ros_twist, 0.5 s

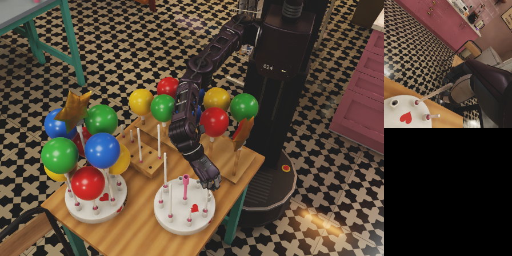R 660 -90 230, 1 5 -100, 37 93 5, 17, tips 13 24 105, 20 54 105, 5 54 105, -8 34 55, -18 33 50. Base. Camera 1314 43 1204, -65 -20 -74, -34 94 4

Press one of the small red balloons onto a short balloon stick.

twist: {linear: {x: 0.000, y: 0.000, z: 0.084}, angular: {x: 0.00, y: 0.00, z: 0.00}}
gripper: {position: 0.017}
thumb: {thumb_x: 0.000, thumb_y: 0.000, thumb_z: 0.000}
index: {index_x: 0.000, index_y: 0.000, index_z: 0.000}
middle: {middle_x: 0.000, middle_y: 0.000, middle_z: 0.000}
ring: {ring_x: 0.000, ring_y: 0.000, ring_z: 0.000}
little: {little_x: 0.000, little_y: 0.000, little_z: 0.000}
cmd_vel: {linear: {x: 0.000, y: 0.000}, angular: {z: 0.000}}
